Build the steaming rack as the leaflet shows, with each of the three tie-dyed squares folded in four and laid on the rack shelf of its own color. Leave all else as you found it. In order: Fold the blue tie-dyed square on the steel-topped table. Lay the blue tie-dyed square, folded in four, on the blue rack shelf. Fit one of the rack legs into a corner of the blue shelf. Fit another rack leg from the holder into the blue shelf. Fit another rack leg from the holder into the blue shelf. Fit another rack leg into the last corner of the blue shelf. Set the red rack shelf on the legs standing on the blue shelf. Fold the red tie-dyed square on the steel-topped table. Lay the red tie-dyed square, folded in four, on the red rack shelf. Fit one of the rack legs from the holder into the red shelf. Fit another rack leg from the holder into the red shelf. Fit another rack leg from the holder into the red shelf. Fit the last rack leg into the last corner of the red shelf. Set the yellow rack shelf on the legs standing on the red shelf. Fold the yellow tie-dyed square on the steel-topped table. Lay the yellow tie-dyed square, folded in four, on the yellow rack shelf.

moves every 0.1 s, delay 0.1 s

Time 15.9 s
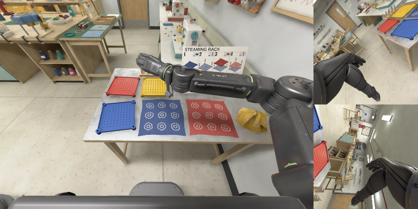C550 R496572366489549587411457513081t513490603i518589604m503590605r489590602l476588586e591554303 L339567273500600500500500400081t513510603i518411604m503411605r489410602l476412586e386529195 E500550

R592600475433564533500e527534474
R578586462444558524500e522527476
R563568457455549516500
R548549460466539510500
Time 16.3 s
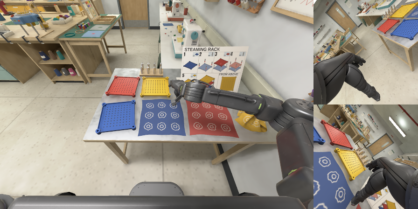C550 R526607357502596527469475592081t513490603i518589604m503590605r489590602l476588586e601567294 L339567273500600500500500400081t513510603i518411604m503411605r489410602l476412586e386530195 E500550

R533532470477527505500
R518517481487516502500
R508507491
hold
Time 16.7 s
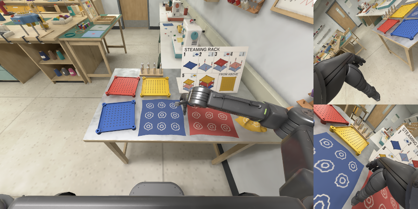C550 R537618347500600501499499600081t513490603i518589604m503590605r489590602l476588586e605570289 L339567273500600500500500400081t513510603i518411604m503411605r489410602l476412586e386530195 E500550

hold
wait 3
R502500499
R502499498
hold
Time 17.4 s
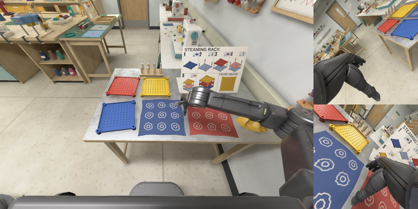C550 R537618346500600500500500600081t513490603i518589604m503590605r489590602l476588586e605571289 L339567273500600500500500400081t513510603i518411604m503411605r489410602l476412586e386529195 E500550

hold
hold
R501500499t500502501i500498501m500497500r500497500l500498501 L507500503t500498501i500502501m500503500r500503500l500502501
R501501499t500508501i500492501m500492500r500492500l500494503e500495502 L514502509t500492501i500508501m500508500r500509500l500506503
R501502499t500511501i500488501m500488500r500488500l500492504e499493503 L526504517t500489501i500512501m500512500r500512500l500508504
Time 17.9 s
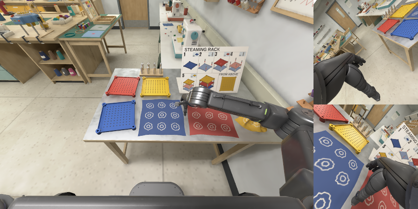C550 R537618346500600500500500600081t513490603i518589604m503589605r490589602l476587586e606570288 L339567273500600500500500400081t513510603i518411604m503411605r489411602l476413586e386529195 E500550

R501503499t500512500i500488500m500488500r500488500e500491503 L535506524t500488500i500512500m500512500r500512500
R501503500t500512500i500489500m500488500r500488500l501494503e500497501 L543509530t500488500i500511500m500512500r500512500l500506503
R501504499t500512500i500489500m500488500r500488500l501491502e499499501 L548511532t500488500i500511500m500512500r500512500l501509502
R501504499t500503500i500499500m500498500r500494500l500491502 L551512533t500497500i500501500m500502500r500506500l501509502
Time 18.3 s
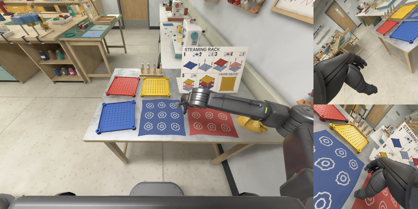C550 R537619346500600500500500600058t513504604i518574605m503575605r490575602l477579590e606568289 L349569281500600499500499400058t513496604i518426605m503425605r490425602l476421590e387527196 E500550

R501504499t500512500i500495500m500498500r500495500l500491501 L552513533t500488499i500505499m500502499r500505500l500509501
R501503499t500502500i500498500m500498500r500498500l500498500 L552514533t500498500i500502500m500502500r500502500l500501500
R501503499t500504500i500495500m500495500r500496500l500496500 L552515532t500496500i500505500m500505500r500503500l500504500
R501503499i500496500m500495500 L552515531i500503500m500505500r500502500
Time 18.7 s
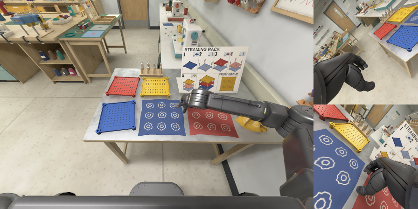C550 R537621346500600500500500600042t513514605i518568606m503570605r490567602l477569592e606569289 L366574293500600499500499400042t513486604i518433605m503431605r490433602l477431592e386522199 E500550

R501504499t500511498i500494499m500498499 L552516531t500492499i500504500m500501500e494482530
R501504499t502525494i500487498m500495499 L552517530t501478495i500511498m500504499e494480535
R500504499t500499500i500501500m500499500 L552518530t500495500i500503500m500502500e493483539
R500503499i500504501 L552518529t500507501i500498500m500501500e491489542
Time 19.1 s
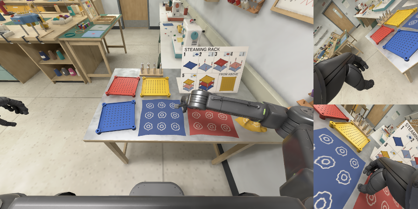C550 R537622346500600500500500600027t513523603i518560605m503565605r490564602l477566592e605569289 L384579304500600499500499400029t513479603i518438605m503435605r490435602l477434592e384516209 E500550

R500503499 L552519528i500494501e488500544
R501503499 L552519527e483514545
R501503499 L552520527e477532547
R501503499 L552520526e474549549
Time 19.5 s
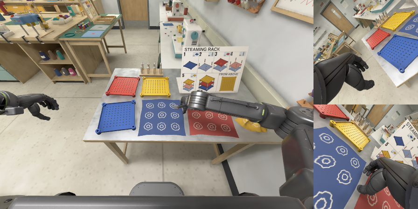C550 R537623346500600500500500600036t513515604i518564606m503564605r490564602l477566592e605570289 L401586313500600499500499400036t513484604i518436605m503436605r490435602l477434592e380515223 E500550

R500503499 L551520526502500500500
R500503499 L542517522502499500500e478598544
L534515517e490623538
R501501499 L529513514e504616535
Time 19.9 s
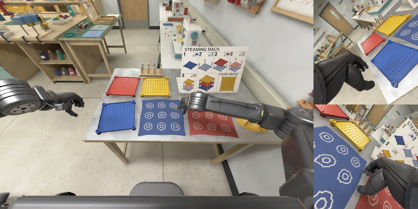C550 R537625346500600500500500600037t513515604i518564606m503564605r490564602l477566592e605570289 L418593322499600499499499400037t513485604i518436605m503436605r490435602l477434592e372537240 E500550

R501501499 L535514515e516589543
R501502499 L544518518e521555550
R501503499 L551522520e521525554
R501503499 L553525521e521508554
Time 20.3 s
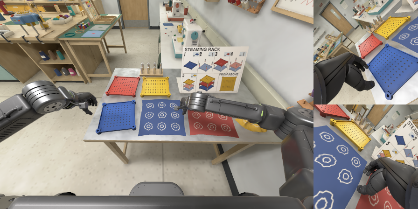C550 R537625346500600500500500600037t513515604i518564606m503564605r490564602l477566592e605571289 L429598328500600500501500400037t513485604i518436605m503436605r490435602l477434592e375569254 E500550

R501503499 L552526520e523501553
R500503499 L552527518e525500551
L551528517e529501549
R500502499 L551529517e533502547
